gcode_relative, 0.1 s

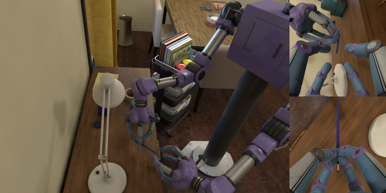R 743 -88 67, 23 39 -89, 80 -60 -6, 0, tips 0 -9 180, 12 0 180, 0 11 179, -12 1 179. L 727 54 92, 15 -95 -26, -85 1 -53, 51, tips 0 35 179, 36 0 179, 0 -36 179, -36 0 179. Camera 1130 386 926, -47 -57 -68, -82 57 8

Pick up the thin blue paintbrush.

T1 G91 G1 X0.0 Y0.0 Z0.0 A0.0 B0.0 C0.0 S0.0
T2 G91 G1 X1.4 Y-10.4 Z-2.0 A0.0 B0.0 C0.0 S42.8
T2 M100 (thumb) 0.0 -1.9 0.0
T2 M100 (index) -1.9 0.0 0.0
T2 M100 (middle) 0.0 1.9 0.0
T2 M100 (ring) 1.9 0.0 0.0
